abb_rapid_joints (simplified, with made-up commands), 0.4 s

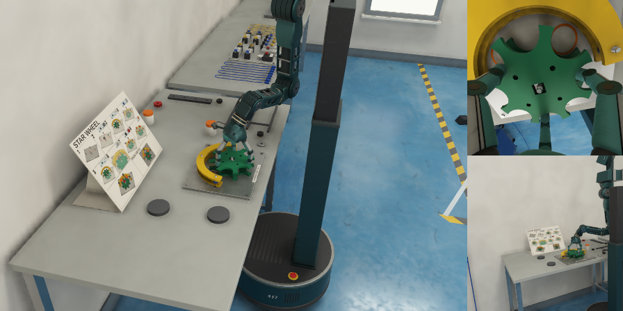R joints -67 -14 119 -15 -67 -157, 211 246 65, 0 0 -100, -70 -71 0, 115, tips 0 -76 152, 52 30 153, -53 30 153. Torso joints 820. Base. Camera -112 1664 1053, 19 -81 -56, -97 -24 2
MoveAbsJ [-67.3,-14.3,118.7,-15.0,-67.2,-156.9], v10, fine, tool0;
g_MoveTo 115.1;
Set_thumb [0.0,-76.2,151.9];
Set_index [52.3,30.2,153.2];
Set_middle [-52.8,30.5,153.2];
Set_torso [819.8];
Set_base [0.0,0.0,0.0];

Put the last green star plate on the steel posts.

MoveAbsJ [-67.6,-14.6,118.1,-15.9,-66.0,-155.7], v10, fine, tool0;
g_MoveTo 99.9;
Set_thumb [0.0,-29.0,150.0];
Set_index [22.3,-4.8,144.2];
Set_middle [-25.8,-3.5,145.2];
